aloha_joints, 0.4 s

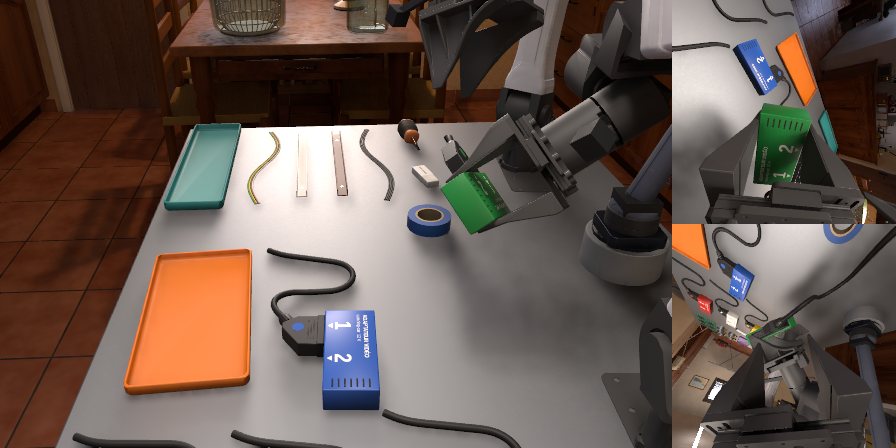R joints 52 -10 92 70 67 -82, 235 -33 232, -5 57 -82, -66 -64 -40, 59. L joints 83 -16 127 63 142 -43, 233 140 170, 79 3 -61, 51 -57 65, 55. Camera 351 669 459, 3 -86 -51, -100 -2 -1
[1.457, -0.286, 2.225, 1.104, 2.486, -0.749, 0.73, 0.909, -0.168, 1.611, 1.229, 1.168, -1.436, 0.79]

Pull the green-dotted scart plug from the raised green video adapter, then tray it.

[1.465, -0.317, 2.255, 1.060, 2.522, -0.824, 0.60, 0.995, -0.007, 1.425, 1.327, 1.148, -1.630, 0.79]
